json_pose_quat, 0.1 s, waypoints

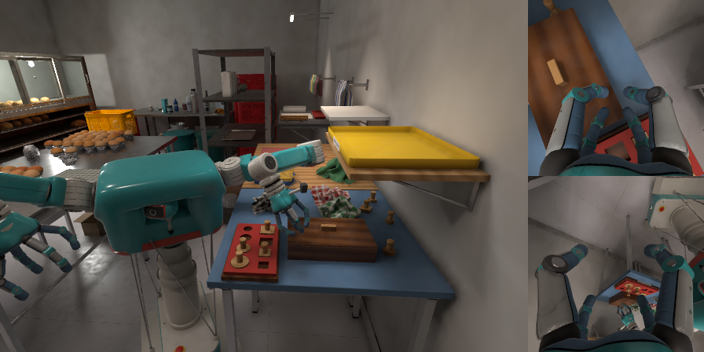R 497 -239 211, 7 42 -91, -72 65 24, 100, tips 0 -57 123, 56 0 123, 0 56 123, -56 0 123. L 463 348 116, 45 33 -83, 89 -25 39, 33, tips 0 23 123, 23 0 123, 0 -23 123, -23 0 123. Base. Camera 1055 -24 567, -85 37 -38, 41 91 -2
{"right": {"position": [0.497, -0.239, 0.211], "rotation": [0.113, -0.379, 0.900, 0.183], "gripper": 0.100, "thumb": [0.000, -0.057, 0.123], "index": [0.056, 0.000, 0.123], "middle": [0.000, 0.056, 0.123], "ring": [-0.056, 0.000, 0.123]}, "left": {"position": [0.463, 0.348, 0.116], "rotation": [0.018, 0.732, 0.614, 0.295], "gripper": 0.033, "thumb": [0.000, 0.023, 0.123], "index": [0.023, 0.000, 0.123], "middle": [0.000, -0.023, 0.123], "ring": [-0.023, 0.000, 0.123]}, "base": [0.000, 0.000, 0.000]}

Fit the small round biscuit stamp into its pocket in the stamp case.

{"right": {"rotation": [0.114, -0.378, 0.900, 0.183], "index": [0.057, 0.000, 0.123], "middle": [0.000, 0.057, 0.123], "ring": [-0.057, 0.000, 0.123]}, "left": {"position": [0.481, 0.385, 0.120], "rotation": [0.019, 0.703, 0.622, 0.345], "gripper": 0.032, "index": [0.022, 0.000, 0.123], "ring": [-0.022, 0.000, 0.123]}}
